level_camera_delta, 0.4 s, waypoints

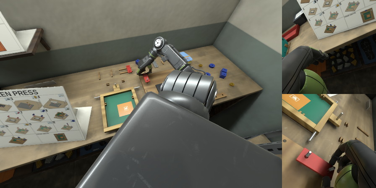R 24 539 501, 4 100 -5, -95 2 -31, 15, tips 18 25 107, 17 66 108, 7 45 63, -10 43 56, -22 42 51. L -454 413 -202, 1 100 0, 54 0 -84, 96, tips 15 12 123, 21 -106 124, 4 -106 125, -13 -107 122, -28 -104 102. Base. Head -57 57. Camera 1382, 0 84 54, 100 0 0

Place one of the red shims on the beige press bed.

R500510501500500500485t500512495i502487494m500500500r500499500l500500500 B500500500 E500499
